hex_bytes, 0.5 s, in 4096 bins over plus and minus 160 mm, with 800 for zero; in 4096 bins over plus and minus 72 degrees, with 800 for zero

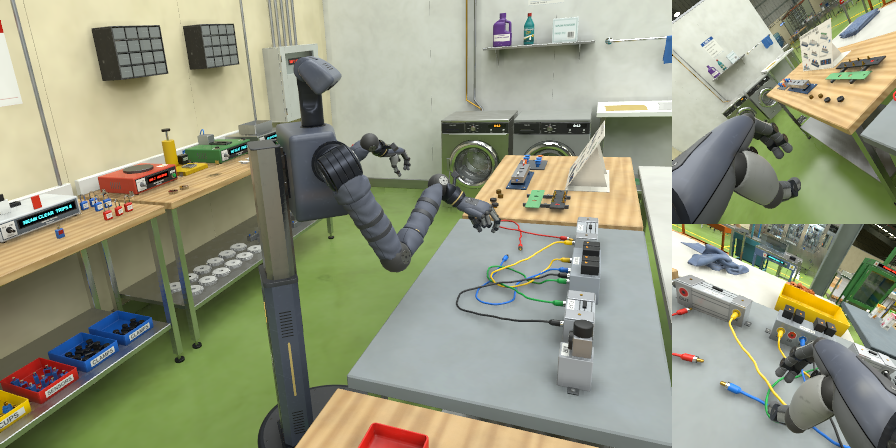R 454 636 1676, 31 94 15, 83 -19 -52, 32, tips 15 23 124, 24 70 125, 6 70 125, -10 40 66, -21 39 60. L 234 535 2155, 28 94 22, -67 35 -66, 33, tips 15 -23 124, 23 -71 125, 6 -70 126, -10 -40 66, -21 -39 59. Base. Camera 778, -3 33 94, 100 8 0

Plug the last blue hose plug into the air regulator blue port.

9478C3C777E382F804AA9800800800800800800800800800800800800800800800800800800800800800A97800800800800800800800800800800800800800800800800800800
